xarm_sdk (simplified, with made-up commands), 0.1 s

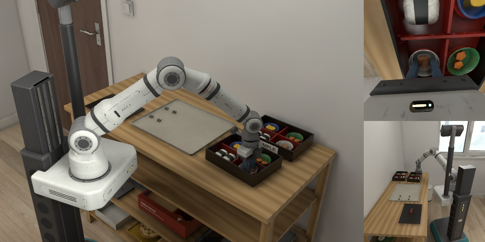R 618 295 29, 2 -1 -100, 36 93 0, 30. Base. Camera 911 -1049 1073, -34 78 -52, 92 40 0
arm.set_servo_cartesian([617.9, 295.5, 29.3, -179.8, 1.5, 159.2])
arm.set_gripper_position(230)
base.move(0.0, 0.0, 0.0)

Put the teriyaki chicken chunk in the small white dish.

arm.set_servo_cartesian([617.1, 295.1, 29.0, -179.8, 1.4, 159.2])
arm.set_gripper_position(269)
